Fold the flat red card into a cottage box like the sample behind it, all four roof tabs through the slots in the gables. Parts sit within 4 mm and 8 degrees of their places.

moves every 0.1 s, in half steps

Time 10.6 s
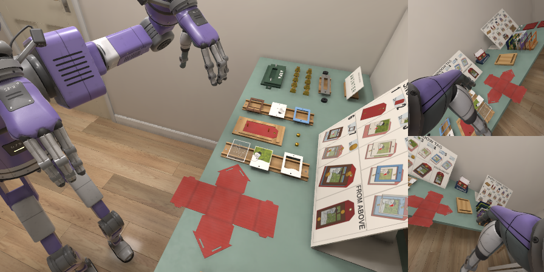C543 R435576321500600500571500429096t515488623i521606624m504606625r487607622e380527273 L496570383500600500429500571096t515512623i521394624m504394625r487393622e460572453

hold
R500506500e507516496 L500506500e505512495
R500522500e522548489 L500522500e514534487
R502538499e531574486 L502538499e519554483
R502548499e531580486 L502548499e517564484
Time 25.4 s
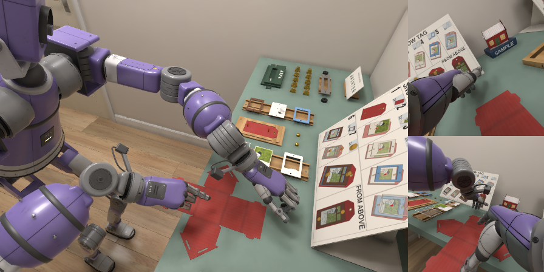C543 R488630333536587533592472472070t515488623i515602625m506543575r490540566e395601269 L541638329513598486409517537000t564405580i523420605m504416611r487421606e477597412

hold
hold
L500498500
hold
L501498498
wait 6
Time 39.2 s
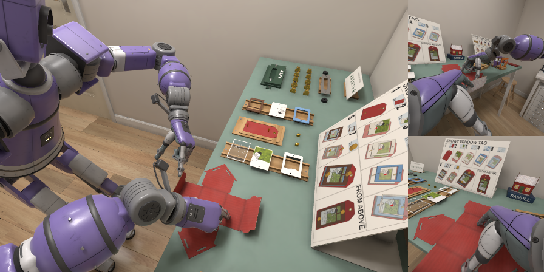C543 R502639326512590542597500474064t515491623i515597626m506543575r490540566e407598274 L473635363457570442432517571072t515512623i515394623m506456574r490460566e458606481

Ri499498500 L502500501
Rt500501500 L502496517i501498499
L501490535
Ri498498500 L511486536506496500500
L525482523515492500500
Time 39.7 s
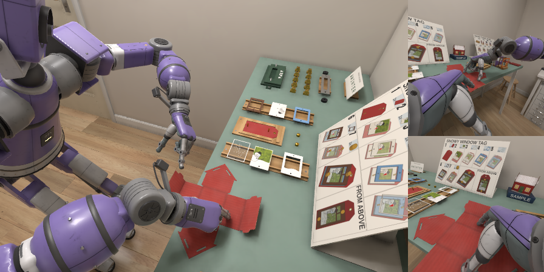C543 R502639327512590542597500474064t515491622i515598626m506543575r490540566e407598274 L474633369458572444431515571071t515512623i516396624m506456574r490460566e455603485

L533484507521490500500i499497499
L537486500521488498500i499498499
L528492497515492498500
Rt501501501 L511496499506496500500
Ri499497501 L502500499
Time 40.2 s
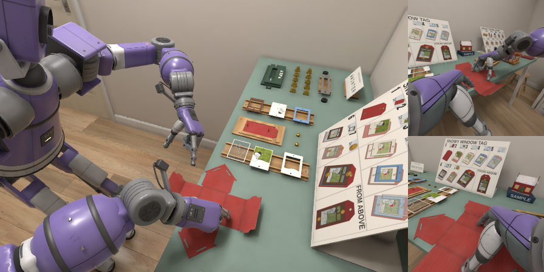C543 R502639327512590542597500475064t515491623i515598626m506543575r490540566e407598274 L481630370463579451426507567072t515512623i515394623m506456574r490460566e459601482

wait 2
Rt500501500
hold
Ri498499500
R498508499 L505502497501500498500
R496492499501498502500i498500499 L517508490504496495500
R488482497504492499500 L532514482507492490500e519502476
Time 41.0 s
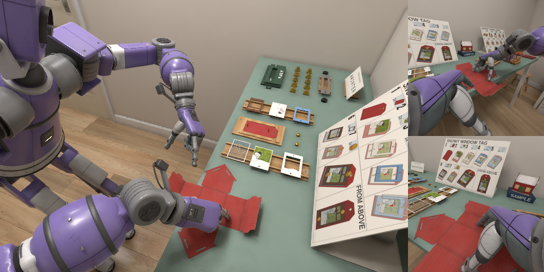C543 R501639326511590543597500475063t516492623i514597626m506543575r490540566e407597274 L482631369465580451425507566072t515512623i515394623m506456574r490460566e459601481

R475486493508482494500t500497500i500504499 L540516474510490486500
R459498491511472491500t499496500i501508499 L543518472511488484500
R453504491513468489500i501507499 L545520473511488484500
R453504489513468489500 L542520474511488484500
R455504490513468489500 L535516479508490488500
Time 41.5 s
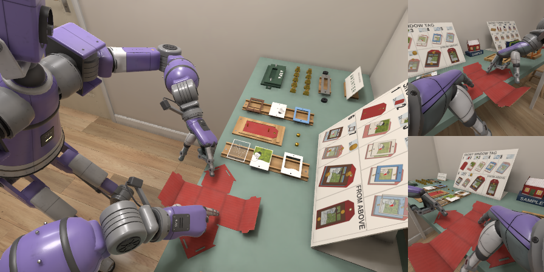C543 R491638325506584553600493498071t515488623i515605624m506543575r490540566e395600269 L494637362481588457420512559072t515512623i515394623m506456574r490460566e466604471

R463504492511474489500 L525512484505494491500
R478502496506484493500 L512506493504496495500
L502502499
hold
hold
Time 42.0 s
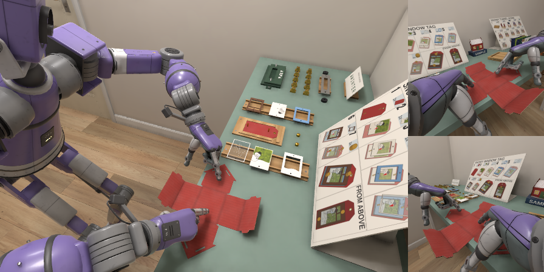C543 R486638324504581558599488511071t515488623i515605624m506543575r490540566e390602267 L498638360486590458419514557072t515512623i515394623m506456574r490460566e467606468

L500500500
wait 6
R498512499 L498510501
R496522501500502500500 L496520501
R496524501e496502499 L498524499
R498518499 L500518500500502500500
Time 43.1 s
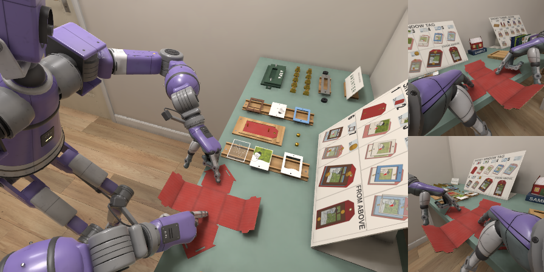C543 R485641324504581558599488510071t515488623i515605624m506543575r490540566e390603267 L497641360486590458419514557072t515512623i515394623m506456574r490460566e467607468

R500510500 L500510500
R500506500
L500504500i500501500
Li500502501
hold
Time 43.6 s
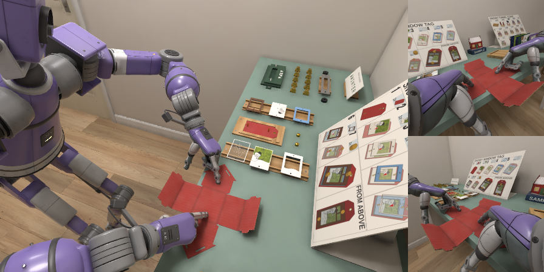C543 R485642324505581558599487510071t515488623i516606624m506543575r490540566e389603267 L497642360486590458420514558072t515512623i515393623m506456574r490460566e467608468

hold
Li500503501
hold
R498504501 L498504499
R495506503 L495506503
R488506507 L490506506
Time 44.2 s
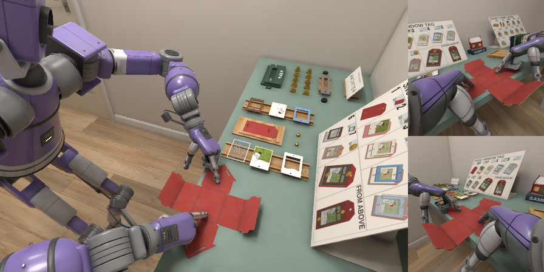C543 R485642324505581558599487510072t515488623i515608623m506543575r490540566e389603267 L497643361486590458419514557073t515512623i516392623m506456574r490460566e466608469

R481504509499502502500 L483504508502502501500i499504501
R476504512i499496501 L479504509502504501500i499505501
R476502512501502502500 L479504509i499506501
R479504509i499495501 L481504507501502502500
R484504506499502502500 L488504507501502502500i499507502
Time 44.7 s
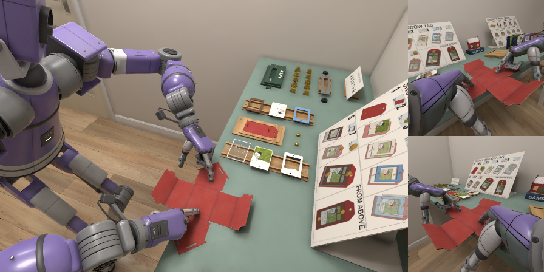C543 R479642327506581558599487508072t515488623i515607623m506543575r490540566e385603266 L492643363486590458421515559072t515512623i516393622m506456574r490460566e465607471

R491504504i499494502 L493504504i499509503
Ri499492503 Li499511503
Ri499491503 Li499512503
Ri499490503 Li499513503
Ri499490502 Li499514503
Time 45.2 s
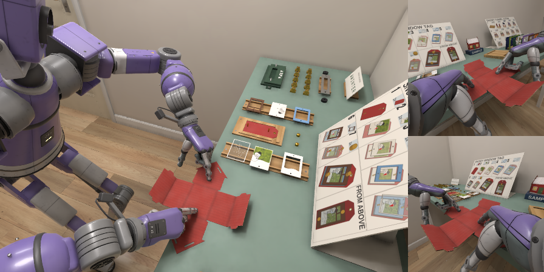C543 R479642327507581558599487507071t515488623i516604624m506543575r490540566e384602266 L492642363486590458421515559070t515512623i516397624m506456574r490460566e464607472

Ri499490502 Li499513503
hold
Ri499491502
Ri499491502
R496510501i499490502 L498502501e504488499
R496512501i498489502 L502494501e505488497
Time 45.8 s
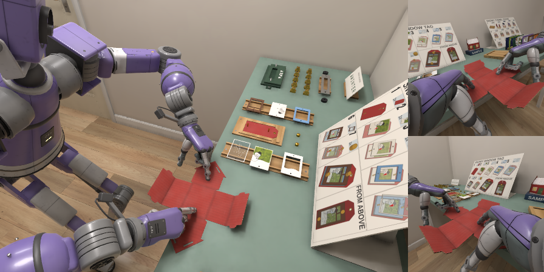C543 R479642327507581558599486507069t515488623i516601625m506543575r490540566e384602266 L492642363486590458421515560068t515512623i515401625m506456574r490460566e465606472

L521482493505500505500e513490485
R498512499 L544472485506498508500e523484469
L566470473512496518500i500495499
L580474466518494526500i500488498
L583476461521494529500i500488497
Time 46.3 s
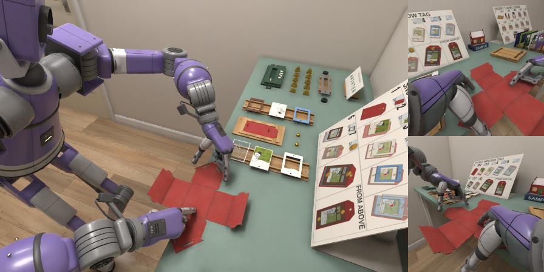C543 R479642327508581558599485507069t515488623i516601625m506543575r490540566e384602266 L506635358473590467418496558069t515512623i515399625m506456574r490460566e472602461

Ri497490502 L582476460521494529500i500492498
L574484456520494526500
L560494454517494521500
L537508448510496515500
L514516450506498508500
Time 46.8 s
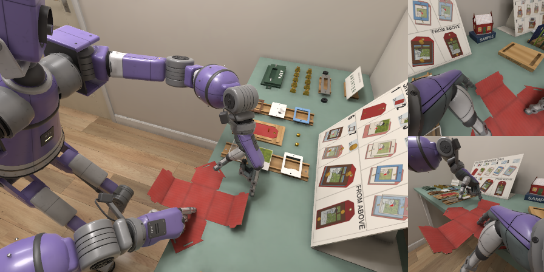C543 R479642327508581558599485507069t515488623i516600625m506543575r490540566e384602266 L520633345455587479420471553072t515512623i515394623m506456574r490460566e479596431

L491512466509498511500
Ri496491501 L476500483512498516500
L472492496512498516500
L476486506508498510500i501501500e501486504
L477476508503500505500e505482514
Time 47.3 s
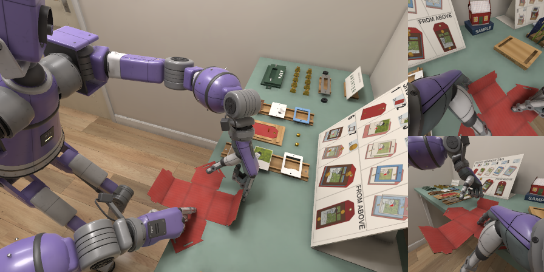C543 R479642327508581558599485507069t515488623i516601625m506543575r490540566e384602266 L514631343446582485423458549071t515512623i515395624m506456574r490460566e479593424

L481466509
L479462509
L473460509
L465464513
Ri496490502 L458470515
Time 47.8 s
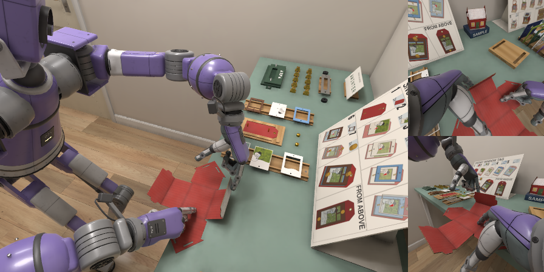C543 R479642327508581558599485507069t515488623i516601625m506543575r490540566e384602266 L506622346445583485424458549072t515512623i516394623m506456574r490460566e480590430

L454478516
L452486518
L451496520i500502500
Ri497491501 L452504518i499503501e497500534
L456512517i499504501
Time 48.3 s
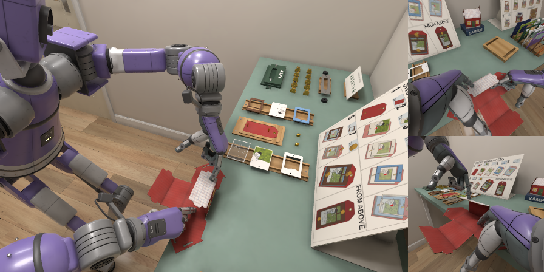C543 R479642327508581558599485507069t515488623i515600625m506543575r490540566e384602266 L493619351446583485423459549071t515512623i516396624m506456574r490460566e479589440

Ri497492501 L463518515i499505502
Ri497491501 L468522512i499506501
L475522510i499505501
Ri497490502 L486514506i500504501
Li500503501
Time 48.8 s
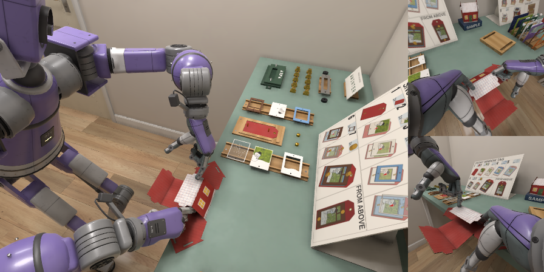C543 R479642327508581558599485507069t515488623i515601625m506543575r490540566e384602266 L486624354445582485424458549067t515512623i515403626m506456574r490460566e478592445

hold
hold
hold
Li501500500
hold
Ri497491501
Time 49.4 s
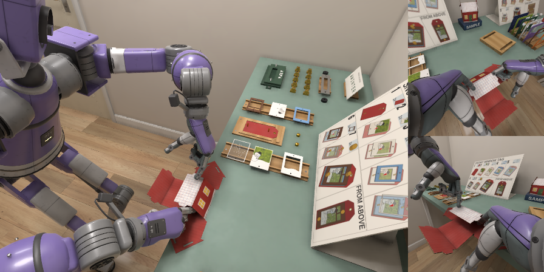C543 R479642327508581558599485507069t515488623i515600625m506543575r490540566e384602266 L486624354445582485424458549067t515512623i516405626m506456574r490460566e478592445

Li500499500
L503498503
L510486515500498500500
L518476532498500499500
L516478546490508497500i499496499
L508486552480516497500i499492498
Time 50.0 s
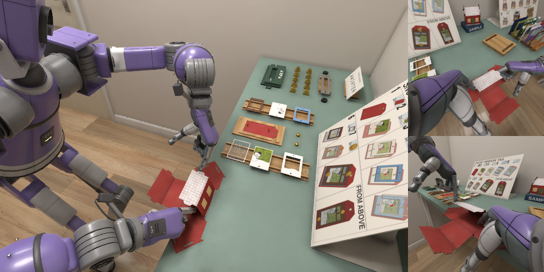C543 R479642327508581558599485507069t515488623i515601625m506543575r490540566e384602266 L489620360446582484424460552068t515512623i516403626m506456574r490460566e477591451

L497500549475518493500i500492498
L491512541472516490500
L482526528470510490500i500498499
L473536522468504489500
L469540516466502488500i500499500
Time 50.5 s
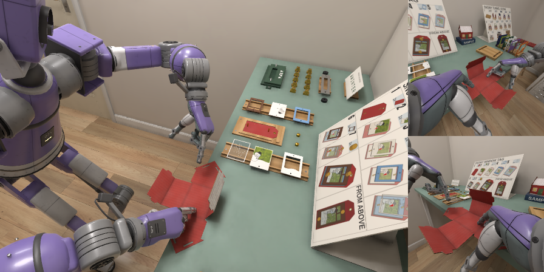C543 R479642327508581558599485507069t515488623i515600625m506543575r490540566e384602266 L485624369451581468429484568071t515512623i515395624m506456574r490460566e467599471

L467542514466504488500e449518565
L468542512466504488500
L468542512468502489500
L468542512468502489500
L474536511472502490500
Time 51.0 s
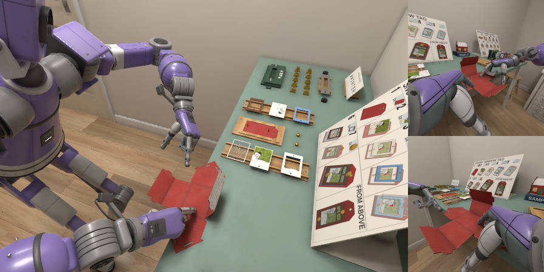C543 R479642327508581558599485507069t515488623i515601625m506543575r490540566e384602266 L476635372459573445430514571072t515512623i515394624m506456574r490460566e454603486

L486522506483500495500
hold
L501500498500500500500
hold
hold
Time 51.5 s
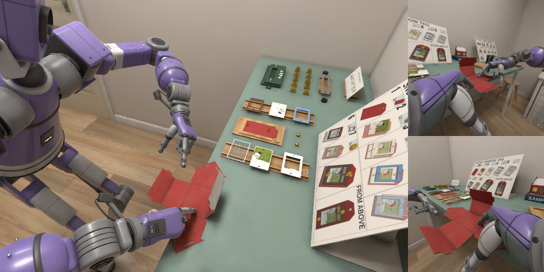C543 R479642327508581558599485507069t515488623i515600625m506543575r490540566e384602266 L474637373461569440431521569072t515512623i515394624m506456574r490460566e451604488

hold
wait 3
L497528495
L493554488
L490558483
L491546481
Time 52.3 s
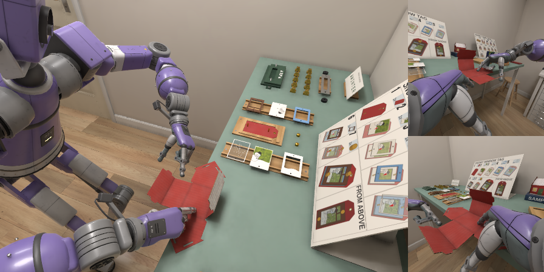C543 R479642327508581558599485507069t515488623i515600625m506543575r490540566e384602266 L473647370460569440431521569072t515512623i515394624m506456574r490460566e451608486

L489528474
L490510468
L489494472
L489480480
L494468490
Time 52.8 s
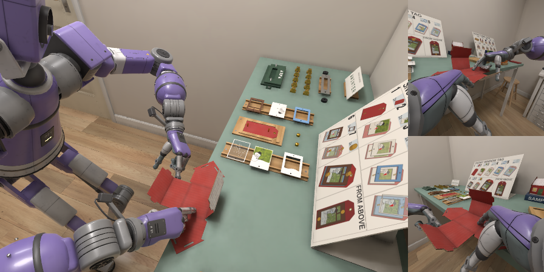C543 R479642327508581558599485507068t515488623i515600625m506543575r490540566e384602266 L470647364460569440431521569071t515512623i515395624m506456574r490460566e454613482

L501462496
L509460496
L519462493e514482494
L526468489
L532472488
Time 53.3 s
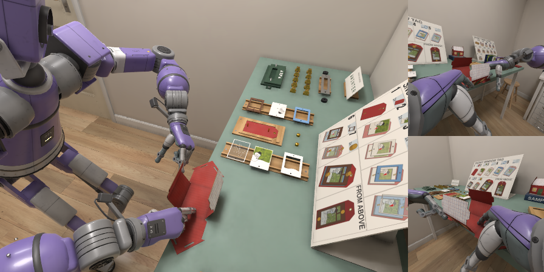C543 R479642327508581558599485507068t515488623i515600625m506543575r490540566e384602266 L474637362460569440431521569071t515512623i515395624m506456574r490460566e457610481

L535480487i501498499
L539484486
L537492485
L535498487i500497499
L532504488
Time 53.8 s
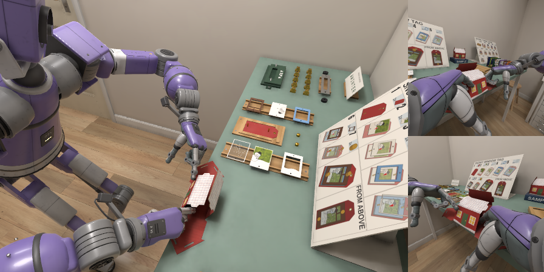C543 R479642327508581558599485507068t515488623i515600625m506543575r490540566e384602266 L483634359460569440431521569072t515512623i516394623m506456574r490460566e461610476

L527508491
L518506495
Li499499499
hold
hold
Ri498491502 Li497499499
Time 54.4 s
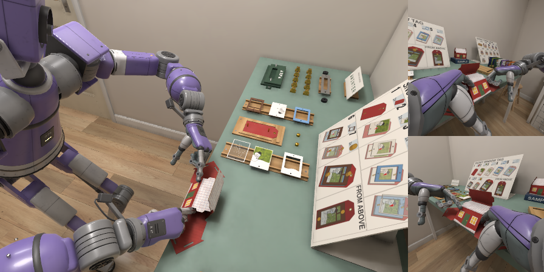C543 R479642327508581558599485507068t515488623i515600625m506543575r490540566e384602266 L486635358460569440431521569071t515512623i516395623m506456574r490460566e462612473

Li497501500
Li497503501
Li497506502
L497498512i498506501
L486492529502498501500i498505501
L483490547500496500500i499503501
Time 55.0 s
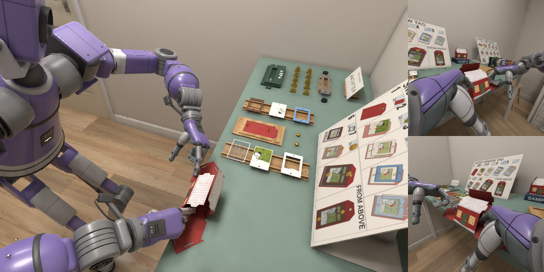C543 R479642327508581558599485507068t515488623i515600625m506543575r490540566e384602266 L484634362461570440430521569068t515512623i514402625m506456574r490460566e460610477

L486496556i500502501
L490506559501494502500i501494499
Ri497492501 L491512554503488505500i501492498
L493518542505480505500i501493498
L491520525504472507500
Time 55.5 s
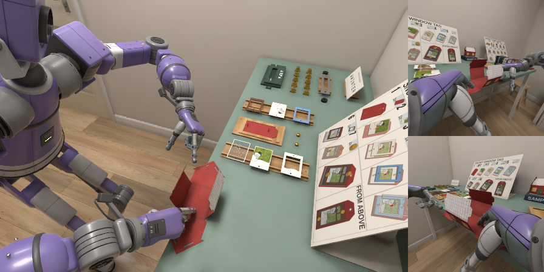C543 R479642327508581558599485507068t515488623i515600625m506543575r490540566e384602266 L482636376467570437422518560071t515512623i515397624m506456574r490460566e450603489

L489518511504466507500
L488518507506466508500
L495510505503474505500
Ri497491502 L499504502501486502500
hold
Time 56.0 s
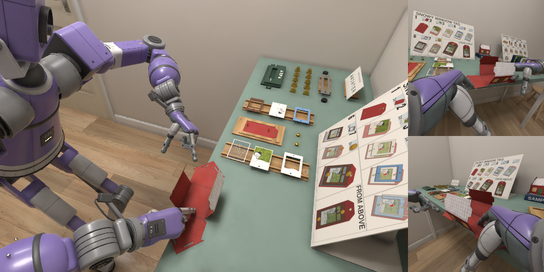C543 R479642327508581558599485507068t515488623i515600625m506543575r490540566e384602266 L480639377478570433410512542071t515512623i515396624m506456574r490460566e447603492

L502500499500500500500
hold
Ri497493501
Ri497494501
Ri497495500
Ri497496500
L500506500
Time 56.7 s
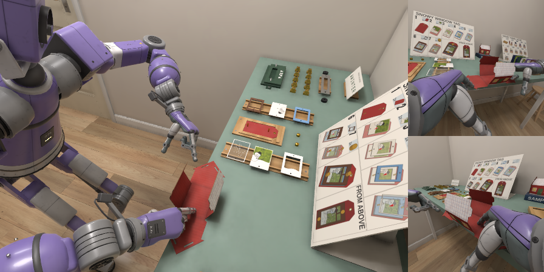C543 R479642327508581558599485507069t515488623i515600625m506543575r490540566e384602266 L480639377478570433410512542071t515512623i515396624m506456574r490460566e447603492

L501530498e503506497
L502548494
Ri497494501 L505540483
L508524477
Ri498493501 L510502480
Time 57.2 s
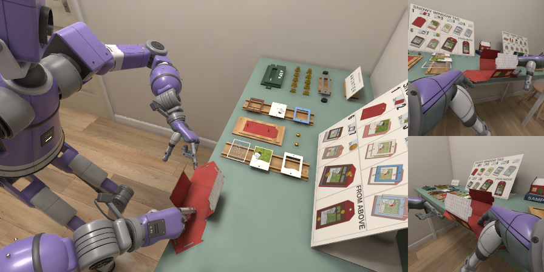C543 R479642327508581558599485507069t515488623i515601625m506543575r490540566e384602265 L481647374478570432410512542071t515512623i515396624m506456574r490460566e449609489

L510484486
Ri498492502 L507472490
L502466492
Ri497491502 L498460491
L497460487
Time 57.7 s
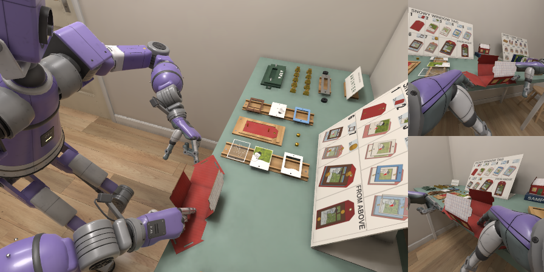C543 R479642327508581558599485507068t515488623i516600625m506543575r490540566e384602265 L482641372478571433410512542071t515512623i515396624m506456574r490460566e451608487

L500464477i501497499
Ri497492501 L504468472
Ri497493501 L509472467
L513478466i500497499
L511484468
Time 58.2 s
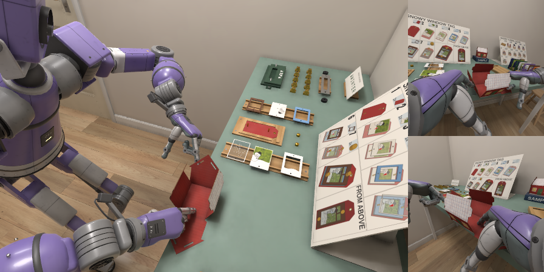C543 R479642327508581558599485507068t515488623i515600625m506543575r490540566e384602265 L482632365478571433410512542071t515512623i515395624m506456574r490460566e457610480

Ri497494501 L507490473i500497499
L506494479
L505496489
Ri498494501 L512498510
L519502530i500501500
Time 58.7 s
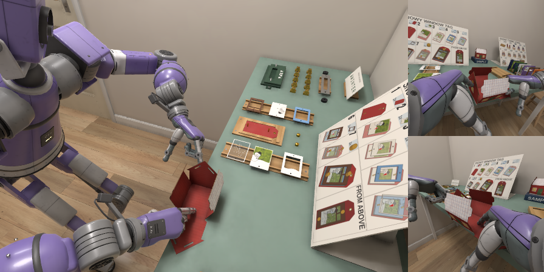C543 R479642327508581558599485507069t515488623i515600625m506543575r490540566e384602265 L485629360478571433410512542073t515512623i515392623m506456574r490460566e460611477

L524508540i500502501
L526510540
L523512536
L519512528
L512508516
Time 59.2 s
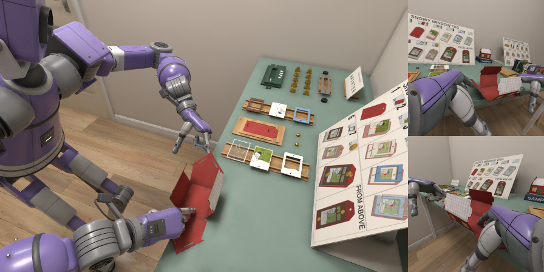C543 R479642327508581558599485507069t515488623i516600625m506543575r490540566e384602265 L491632370478570433410512542072t515512623i515394624m506456574r490460566e455606484

Ri497494501 Le499490504
hold
hold
hold
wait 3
R498506499
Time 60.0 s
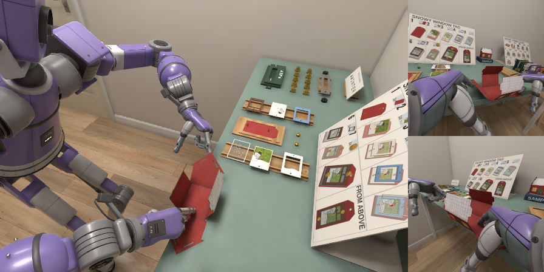C543 R479642327508581558599485507069t515488623i515600625m506543575r490540566e384602266 L491632371478570433410512542072t515512623i515394624m506456574r490460566e454605485

R499496498
R497476481
R496458463
R500450463505508504500i501504499 L500500500
R506458472511516505500i502509498
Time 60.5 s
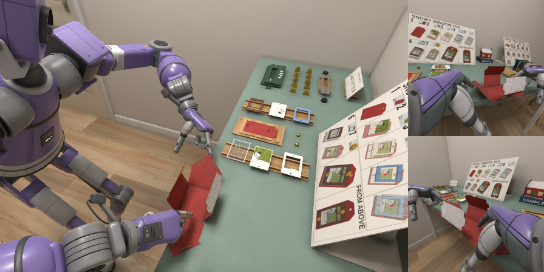C543 R478634321507581559599488505066t515488623i513596626m506543575r490540566e381599264 L491632371478570433410512542072t515512623i515394624m506456574r490460566e454605485

R513464483515524506500i502509498
R517470490516528509500i501506499
R518476495519530507500e501484498
R518476495519532507500
R518474495521532508500
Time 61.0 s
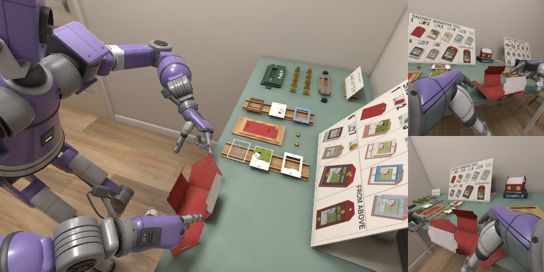C543 R483626318518571568597496478070t515488623i515604624m506543575r490540566e380595264 L491632371478570433410512542072t515512623i515394624m506456574r490460566e454605485

R520474495521532508500
R520474495519532507500
R518476497519530507500
R511484499513520506500
hold
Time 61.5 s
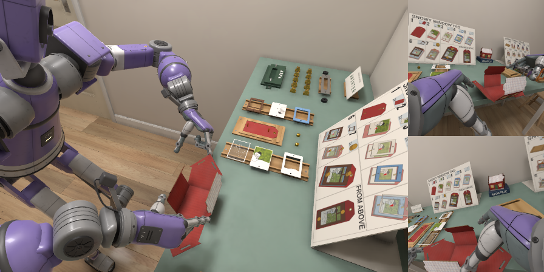C543 R488619318532561572588508454070t515488623i515603624m506543575r490540566e382595264 L491632371478570433410512542072t515512623i515394624m506456574r490460566e454605485

hold
R500502500
hold
hold
hold
R500502500
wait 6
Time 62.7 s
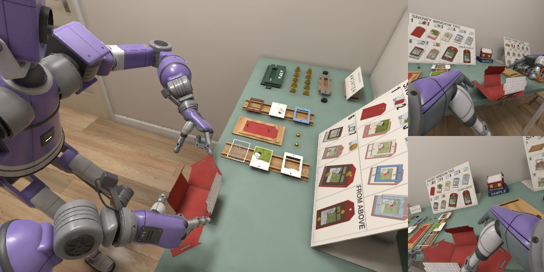C543 R488619318532561572588509453070t515488623i515603624m506543575r490540566e382595264 L491632371478570433410512542072t515512623i515394624m506456574r490460566e454605485

R503498519499500496500
R506496537500502494500
R510506540
R510520532
R508524525
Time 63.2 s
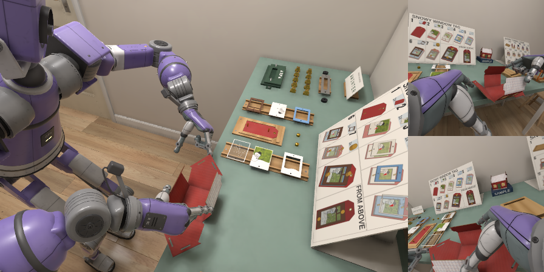C543 R490621325535560572588506453070t515488623i515604624m506543575r490540566e386597265 L491632371478570433410512542072t515512623i515394624m506456574r490460566e455605485

R506522516
R504512509
hold
hold
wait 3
R501498498
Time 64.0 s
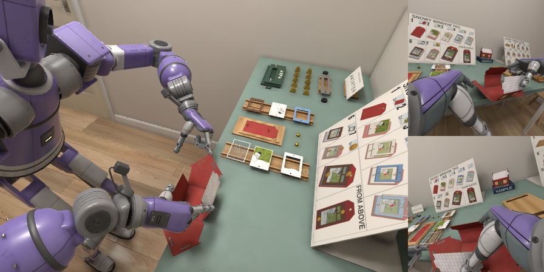C543 R491624327535560572588506453070t515488623i515604624m506543575r490540566e388599266 L491632371478570433410512542072t515512623i515394624m506456574r490460566e454605485

hold
hold
hold
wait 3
Rt503512501i507503499
Rt504522502i507496502
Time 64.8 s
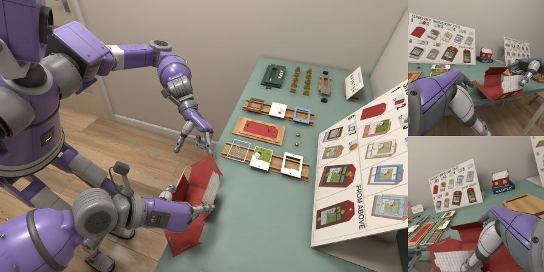C543 R491624327535560572588506453063t516496624i519603625m506543575r490540566e388599266 L491632371478570433410512542072t515512623i515394624m506456574r490460566e454605485

Rt504526501i505490503
Rt503520500
Ri500492501
Ri500494501
Ri500493501
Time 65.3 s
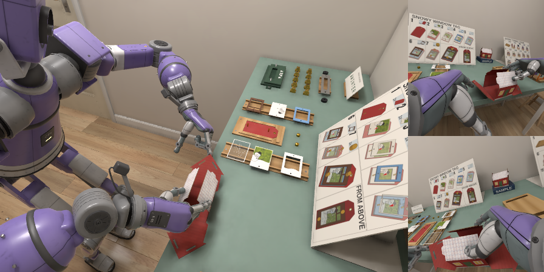C543 R491624327535560572588506453032t520519625i522590628m506543575r490540566e388599266 L491632371478570433410512542072t515512623i515394624m506456574r490460566e454605485

Ri500493500
Ri500496500
Ri500497500
Ri500495499
Ri500496499
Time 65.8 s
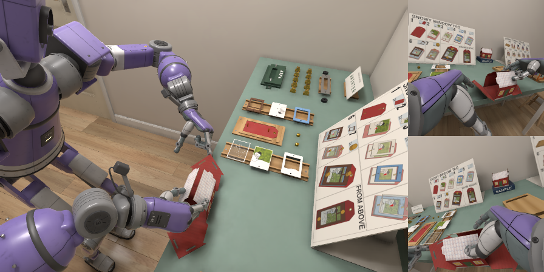C543 R491624327535560572588506453028t520520625i522583628m506543575r490540566e388599266 L491632371478570433410512542072t515512623i515394624m506456574r490460566e454605485

Ri500496499
Ri500494499
Ri500494499
Ri500495499
hold
